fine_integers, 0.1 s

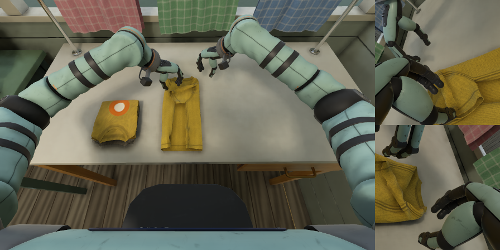R 587 -71 930, 0 0 -100, 67 74 0, 33, tips 12 16 105, 18 62 105, 3 62 105. L 517 55 930, 0 -1 -100, -51 86 0, 33, tips 12 -16 104, 18 -62 105, 3 -62 105. Base. Head 0 54. Camera 130 0 1350, 47 0 -88, 0 -100 0
58651,-7093,92983,-11336,-29293,-8,3342,1244,1639,10470,1790,6236,10518,321,6247,10528,51716,5523,93022,8284,-30258,68,3328,1211,-1648,10442,1778,-6247,10516,323,-6223,10532,0,0,0,2,9503

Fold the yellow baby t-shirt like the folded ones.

59272,-6783,93318,-12473,-28818,-1,3379,1251,1587,10471,1786,6244,10516,324,6254,10524,54032,6931,93362,10371,-29600,69,3365,1218,-1595,10443,1775,-6255,10514,326,-6231,10528,-2,-3,-1,15,9477
